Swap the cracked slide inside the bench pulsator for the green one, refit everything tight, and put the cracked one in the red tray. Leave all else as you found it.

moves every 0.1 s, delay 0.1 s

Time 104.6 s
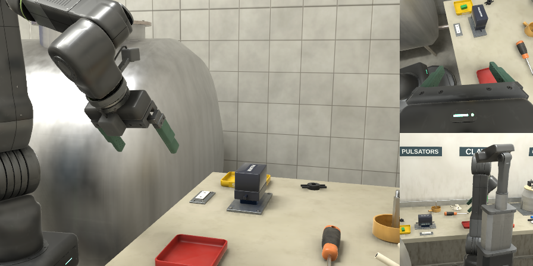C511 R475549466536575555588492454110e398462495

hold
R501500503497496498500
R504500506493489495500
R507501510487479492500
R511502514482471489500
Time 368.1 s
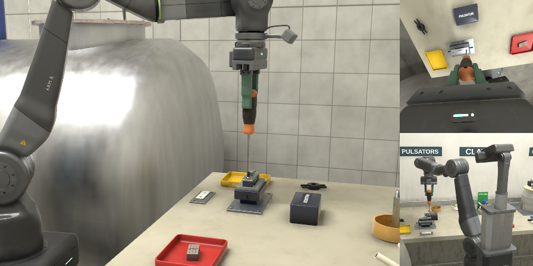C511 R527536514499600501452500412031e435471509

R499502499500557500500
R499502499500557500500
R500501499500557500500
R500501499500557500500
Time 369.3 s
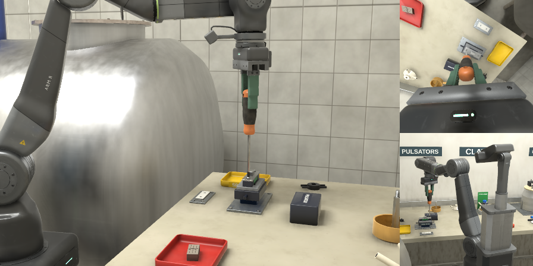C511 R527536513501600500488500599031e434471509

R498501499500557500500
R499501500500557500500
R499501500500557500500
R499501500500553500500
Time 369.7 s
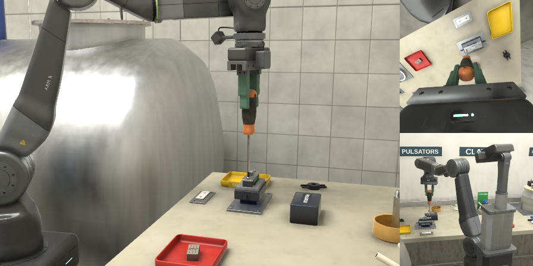C511 R526536513501600500565500576031e433471509

R499501500500534500500
hold
R499501499500504500500
hold
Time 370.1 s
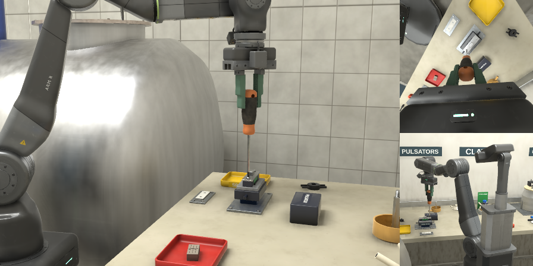C511 R526536513500600499590500544031e434471509

hold
R499501500499525500500
R498501500499550500500
R498501500500560500500
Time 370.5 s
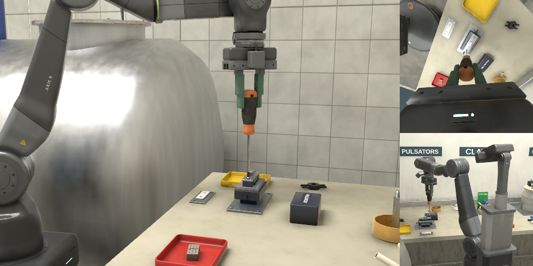C511 R526536513500600499598500522031e434471509

R499502500500557500500
R499502500500537500500
R499502499500515500500
R499502499500505500500
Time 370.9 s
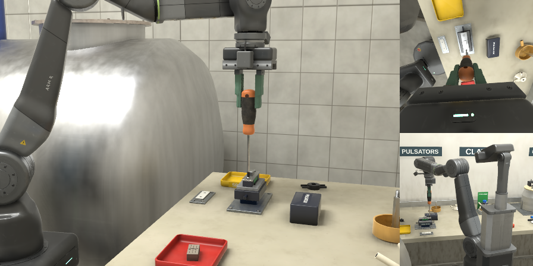C511 R526536514500600499592500460031e434471510

hold
R499501500500502500500
R499497499500497500500
R499493500500489499500
R499489501500476500500
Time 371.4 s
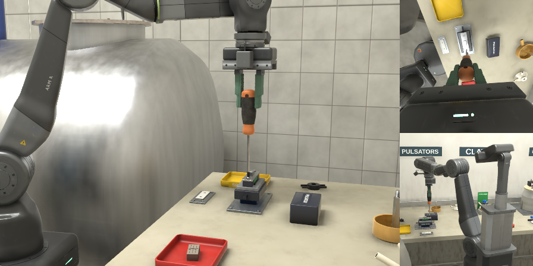C511 R526536513500600499592500462031e434471509

R500488503500465500500
R501490505500454500500
R501493506500447500500
R501495506499444500500
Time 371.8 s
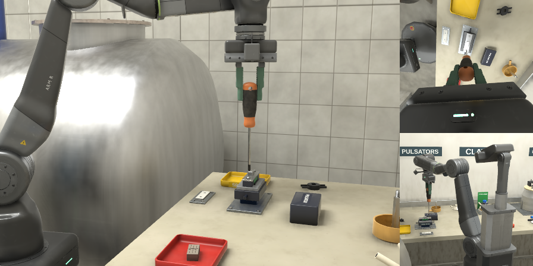C511 R527532515500600499599500511031e434471510

R501496505499443500500
R501497505500443500500
R501498505500444500500
R500499506499444500500
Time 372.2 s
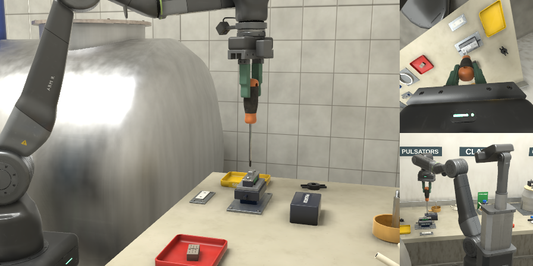C511 R528531517501600500558500582031e435471511

R500499506499443501500
R501499506499443501500
R501499505500443500500
R501499505500443500500
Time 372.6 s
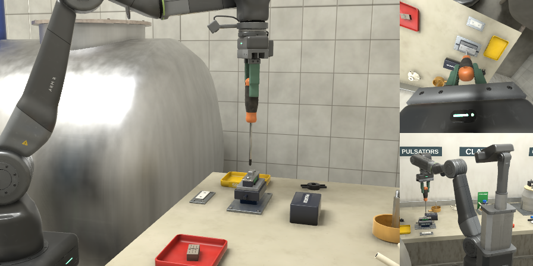C511 R529531521501600499466501594031e436472512

R501499505499443500500
R501499506499443500500
R500499506500444500500
R500499505500444500500
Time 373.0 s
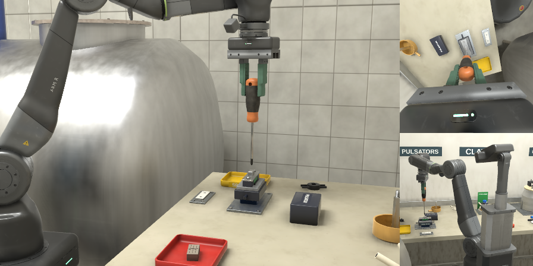C511 R530531523501600500407501537031e437473513

R501499505500443500500
R501499506499443500500
R500499506499443500500
R500499506500443500500
